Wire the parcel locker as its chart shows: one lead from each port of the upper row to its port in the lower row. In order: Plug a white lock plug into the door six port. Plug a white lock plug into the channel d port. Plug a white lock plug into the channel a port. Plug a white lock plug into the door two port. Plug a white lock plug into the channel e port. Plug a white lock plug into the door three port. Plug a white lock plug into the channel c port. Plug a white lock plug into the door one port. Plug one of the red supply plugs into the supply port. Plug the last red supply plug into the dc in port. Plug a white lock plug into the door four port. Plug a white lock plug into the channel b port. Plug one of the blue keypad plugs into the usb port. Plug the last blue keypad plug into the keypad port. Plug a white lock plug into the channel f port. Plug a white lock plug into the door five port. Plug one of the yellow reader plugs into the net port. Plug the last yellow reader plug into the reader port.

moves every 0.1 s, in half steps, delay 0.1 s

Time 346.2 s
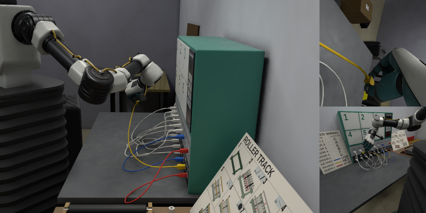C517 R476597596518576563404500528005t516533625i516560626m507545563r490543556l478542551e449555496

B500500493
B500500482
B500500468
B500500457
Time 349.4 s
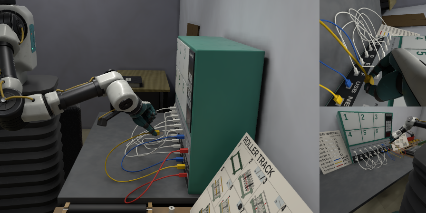C517 R500599505565576508488499599004t516534624i516561626m507545563r490543556l478542551e397571470

R573534493497514499500
R556532500t502519493
R529518504
hold
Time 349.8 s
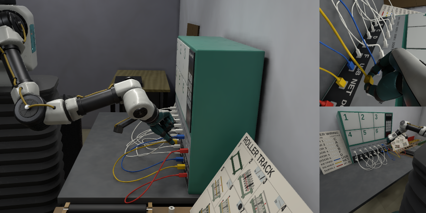C517 R514606503565576503496500600004t516534624i518560626m507545563r490543556l478542551e407574482

Rt502516494i500482493
Rt502511497i499488496
Rt502509497i499490497
hold
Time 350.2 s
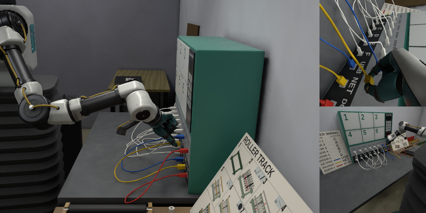C517 R514606503565576502496500600004t516534624i516560626m507545563r490543556l478542551e407575482

Rt501510497
R497496502
hold
hold
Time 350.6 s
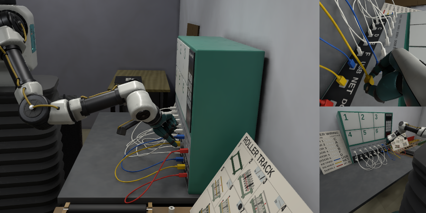C517 R514606503565576502496500600004t517534624i515561626m507545563r490543556l478542551e407575482

hold
R502494499500496500500
R503494498500492500500t500509497i502491497m500500501
R505492497500490500500t499508498r500500501l500500501
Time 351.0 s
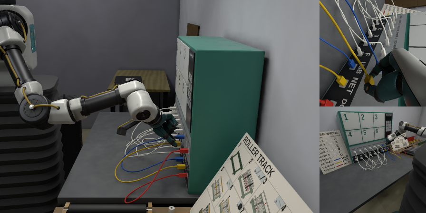C517 R514606502565576504494500600004t517534624i515561626m507545563r490543556l478542551e408574482

R506494498500490500500i501492498m500499502
R506494498t500507498r500499502l501499502
R507496503500496500500
R507496503m499500501
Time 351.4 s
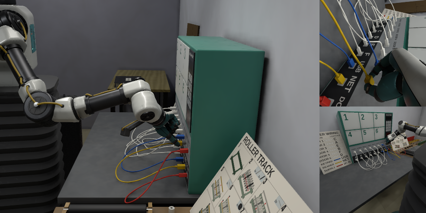C517 R516606502565576507489500599004t516534624i515561627m507544565r490542558l479541553e412572483

R509494503r500500501
R508494502497500499500
R508496502497498499500
Rt499508498i502490497
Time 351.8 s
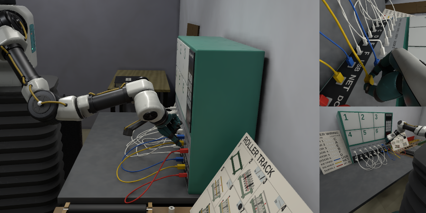C517 R518606502565576507487501599004t517534624i515561627m506544565r490542559l479541553e414571485

Rt498509498i502489497r500500499
Rt498510497i502488496m500500499r500501498l500501499
Rt498512496i501487496m500500498
Rt499516494i502483494
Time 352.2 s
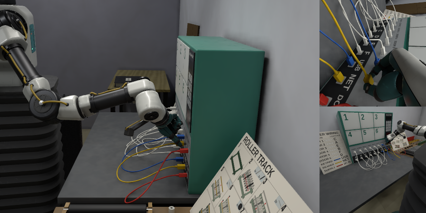C517 R518606502565576508487501599004t517534624i516561626m506544564r490543557l479541552e414571485

R506496501497498499500t501526489i505473488m501500500
R507496500496496498500t502534484i507465482
R510494500496496498500t502534483m500501500l500500499
R510496500494496499500i507465481r499500499
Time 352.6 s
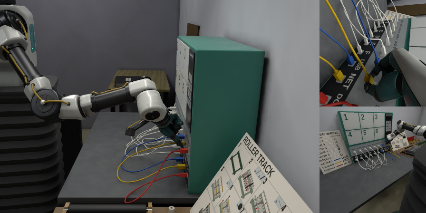C517 R519606502565576508485503599002t517535624i516560626m507545564r490543557l478542552e416570486

R512494499494496499500i507464481m500500499
R513496498494496499500t501532484m500500499
R516496499
R519496499
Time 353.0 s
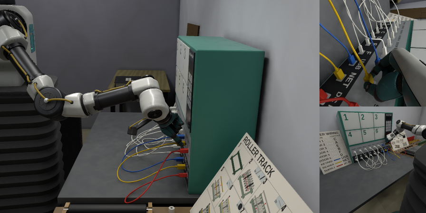C517 R519605502564576508482506598002t518536624i516561626m507545563r489543556l478542551e419569488

R519496499
R522496500
hold
hold
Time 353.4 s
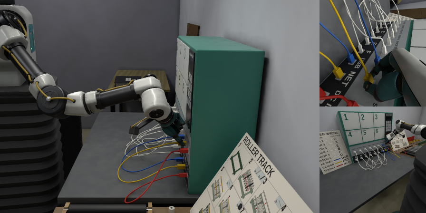C517 R521605502564577508481506598002t519537623i516561626m507545563r489543556l478542551e420568489

hold
hold
R506498501506508498500t499529487i506465483
R498498504511514498500t499525489i505468485
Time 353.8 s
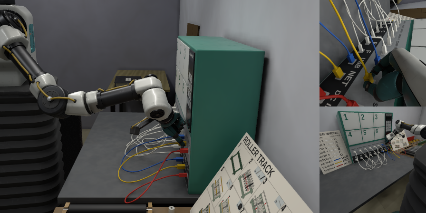C517 R521605502564576508483504598002t519537623i516561626m507545563r489543556l478542551e419569489

R493498505509512499500t499522491i505471487
R492498503t500521492i504474489
Rt500518494i503478492r500501499
R495496503t500510497i502486495
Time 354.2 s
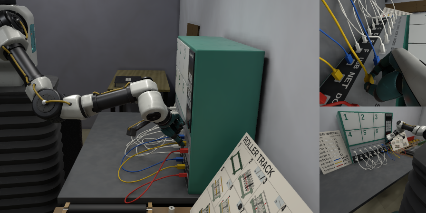C517 R520606502565576507488500599003t517535624i515561626m507545563r489543556l478542551e416571486

R495496503t500508498i502488497
hold
Rt500507498i501492498
Rt500503499i500497499
Rt500499500i500501500
Rt500497500i499503500
Rt500495500i499505500
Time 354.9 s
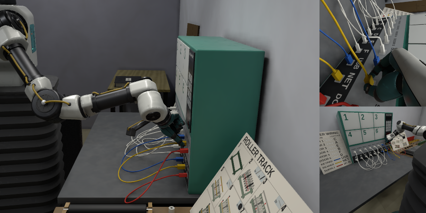C517 R520606502565576507488500599007t516532625i515562627m507545563r490543556l478542551e416571486

Rt500484499i500516498m500499505r500498503l500499504
Rt499485500i500515499m500499504r500499503l500499503
Ri500510499m500499507r500498506l501498506
Ri500503500m500499507r500499503l501499503
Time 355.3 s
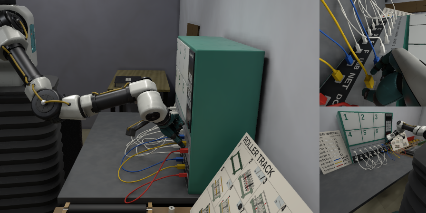C517 R520606502565576507488500599028t516518624i515577625m507544567r490542559l478540554e416571486

Rm500500506l500500503
Rr500500502l500500502
Rm500500502l501499502
R494492502r500500502l501499502
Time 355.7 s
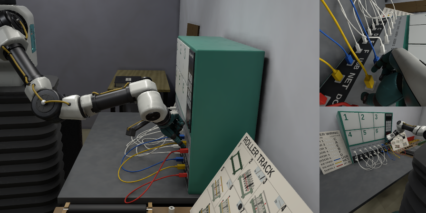C517 R520606502565576507488500599031t515515625i515578625m507544573r490541562l478540558e416571486

R473472499r500500502
R450450498r500500502
R430434500
R421430508
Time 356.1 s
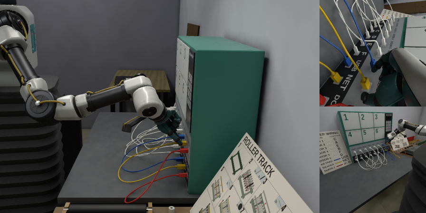C517 R513599502565576507489501599030t515515625i515578625m507543574r490541565l479539559e407570477

R418438522r500499501
R416448536
R415456549
R419464551
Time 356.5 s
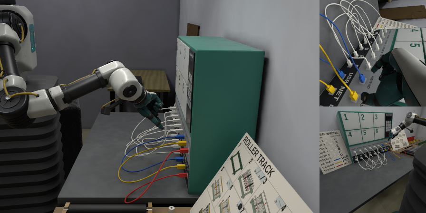C517 R496587507565576507489501599030t515515625i515578625m507543574r490540566l479539559e393562460

R428470547
R442476540
R467486525
hold
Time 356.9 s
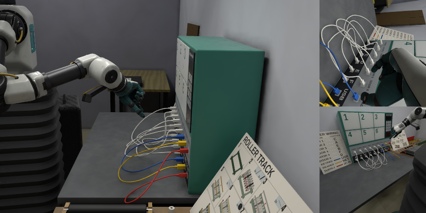C517 R482582516565576507488501599030t515515625i515578625m507543574r490540566l479539559e386548450

hold
hold
hold
hold
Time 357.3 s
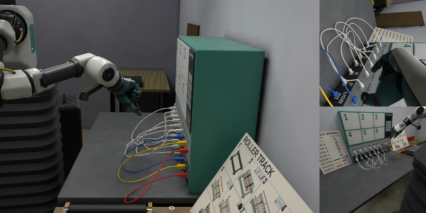C517 R482582516565576507488500599030t515515625i515578625m507543574r490540566l479539559e386548450

hold
hold
hold
hold
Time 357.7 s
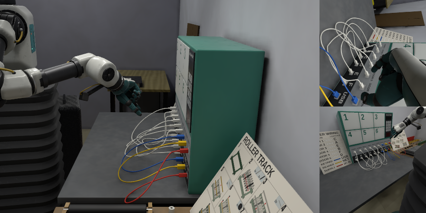C517 R482582516565576507488500599030t515515625i515578625m507543574r490540566l479539559e386548450

hold
hold
hold
hold
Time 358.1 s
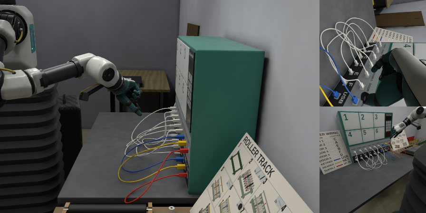C517 R482582516565576507488500599030t515515625i515578625m507543574r490540566l479539559e386548450

done
